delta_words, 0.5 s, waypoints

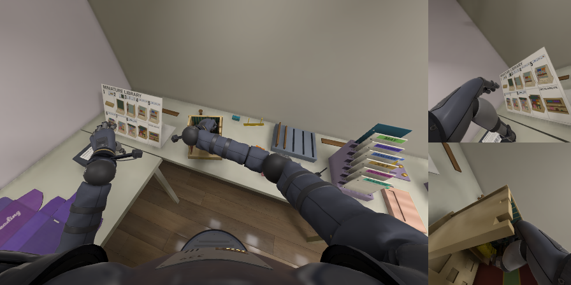R -15 552 489, 42 88 22, 1 -25 97, 17, tips 15 25 124, 15 69 125, 7 43 74, -10 39 65, -21 38 59. L -396 456 375, -27 77 58, 32 64 -69, 96, tips 15 12 123, 21 -106 124, 4 -106 125, -13 -107 122, -28 -104 102. Base. Head 0 52. Camera 671, 0 79 62, 100 0 0

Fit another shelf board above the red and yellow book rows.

R left 1 up 7 near 5 tipaway 0 open 1t500501500i500500500m500500500r500501501l500501501 L right 0 B500500500
